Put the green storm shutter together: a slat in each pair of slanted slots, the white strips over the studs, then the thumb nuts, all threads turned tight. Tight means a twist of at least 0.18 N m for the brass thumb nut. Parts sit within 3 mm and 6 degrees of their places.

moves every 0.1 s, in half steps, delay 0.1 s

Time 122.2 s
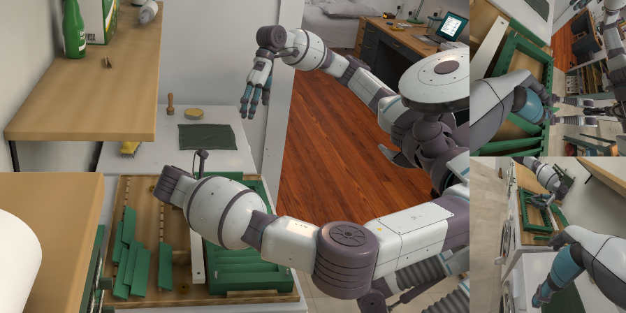C529 R531659631500600500454500411119t521486652i534630654m509630655e631646708 L527679510595529489507446416001t520452653i530432654m506430654e564647422

L507494527522512515500
L508494533526512517500
L510494535528512518500
L510496535528512516500e497514506
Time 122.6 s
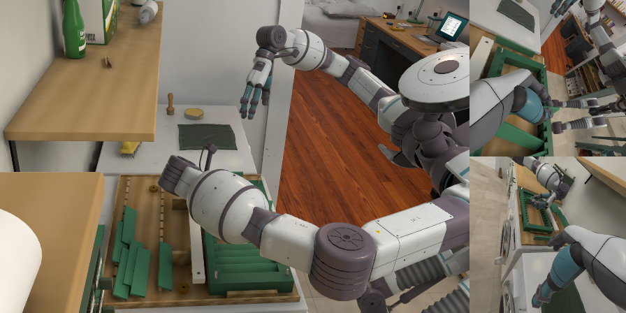C529 R531659631500600500454500411119t521486652i534630654m509630655e631645708 L529678516590542488505463407001t520452653i530432654m506430654e563649423

L510496535528514516500
L508494533528514518500
L508498531526512515500
L509502525523510513500
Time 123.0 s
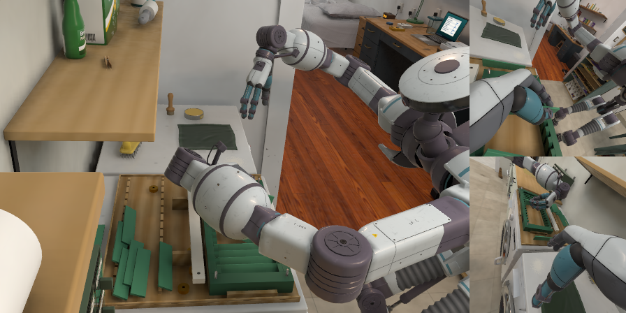C529 R531659631500600500454500411119t521486652i534630654m509630655e631645708 L530678524582556489498483401001t520452653i530432654m506430654e562652425

L506510517515506508500
L503516510508502503500
L502514504e500502500
Lt504475491i499515494m500506498
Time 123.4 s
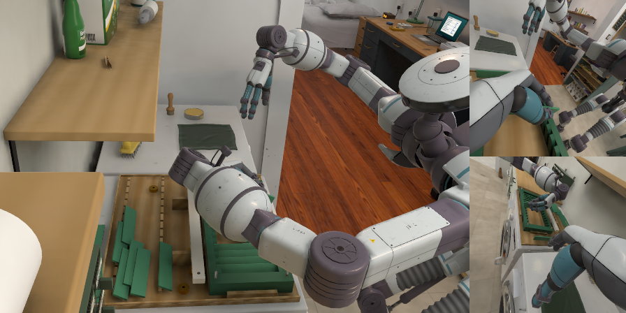C529 R531659631500600500454500411119t521486652i534630654m509630655e631645708 L531681527579561491495493400001t520452653i530432654m506430654e562657426

hold
hold
hold
L498504498496488503500
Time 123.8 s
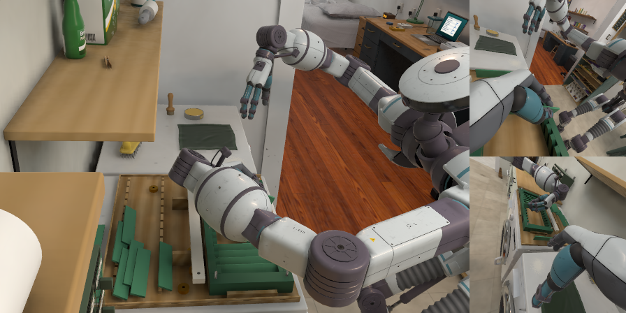C529 R531659631500600500454500411119t521486652i534630654m509630655e631645708 L531681527579561491495493400001t521452653i530432654m505430654e562656426

L496508498493480507500
L498508496495486505500
L500508498498494504500
L500506500499498508500
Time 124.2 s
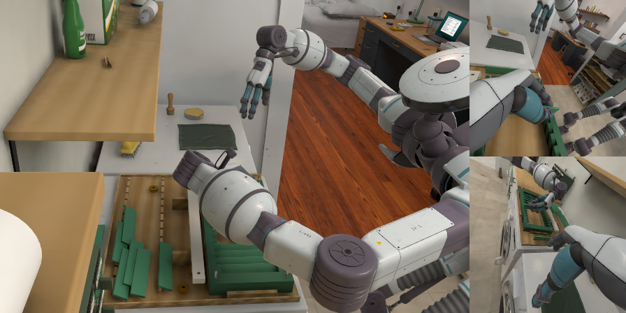C529 R531659631500600500454500411119t521486652i534630654m509630655e631645708 L531682527577563497505489401001t521452653i530432654m505430654e564655422

L498502500498500516500
L500500500497500522500t504476491m501508497
L500500500497500522500
L500500498497500522500e508476487
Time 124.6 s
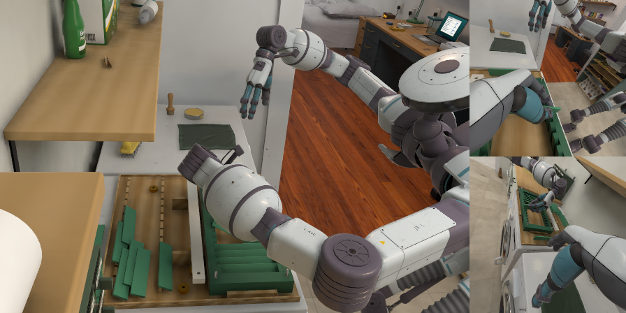C529 R531659631500600500454500411119t521486652i534630654m509630655e631645708 L531683527569572496506488401001t521452653i530432654m506429655e566653420

L500500498497500522500
L500498500497500522500
L500500500497500522500
L500500500497500522500
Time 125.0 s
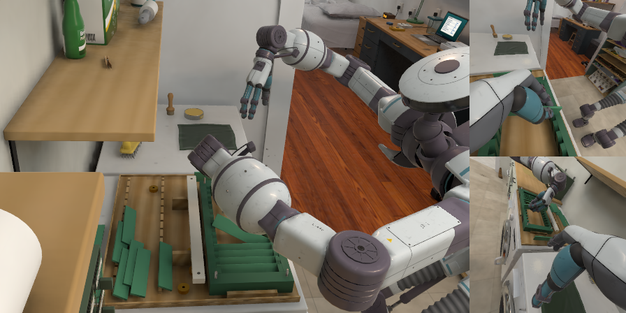C529 R531659631500600500454500411119t521486652i534630654m509630655e631645708 L530683527557582494508487401001t521452653i530432654m506429655e567649417

L500500498497500522500
L502500500497500522500m500509495e510478487
L502500500498500520500
L500500500499500512500
